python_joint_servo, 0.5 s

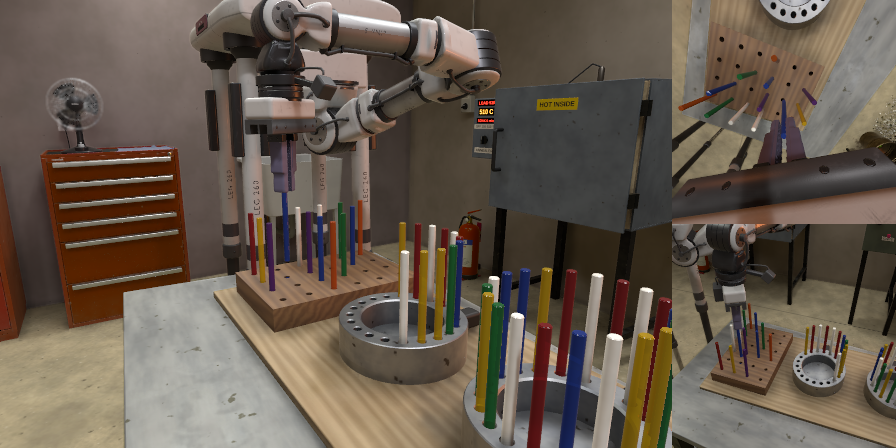R joints -26 108 76 117 67 94 -128, 567 -244 193, 0 -1 -100, 56 -83 0, 7. Torso joints 627. Base. Camera 1190 -480 289, -86 45 -23, 46 89 -2
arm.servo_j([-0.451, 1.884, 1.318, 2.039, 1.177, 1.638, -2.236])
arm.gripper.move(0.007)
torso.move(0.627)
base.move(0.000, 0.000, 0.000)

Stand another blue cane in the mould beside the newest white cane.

arm.servo_j([-0.398, 1.874, 1.381, 1.684, 1.240, 1.714, -1.934])
arm.gripper.move(0.000)
